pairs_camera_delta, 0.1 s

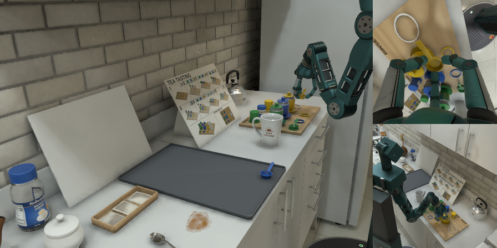R 549 -139 1575, -1 90 44, 4 44 -89, 33, tips 0 -25 152, 21 12 152, -21 12 152. Base. Camera 539, -5 -94 -34

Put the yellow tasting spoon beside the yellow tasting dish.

position x=+10 y=+47 z=-6 rotation rx=-4.6 ry=+1.4 rz=-0.4 grip=-15 thumb thumb_x=+0 thumb_y=+9 thumb_z=-4 index index_x=-8 index_y=-6 index_z=-4 middle middle_x=+9 middle_y=-10 middle_z=-5 | base forward=+0 left=+0 turn_left=+0.0
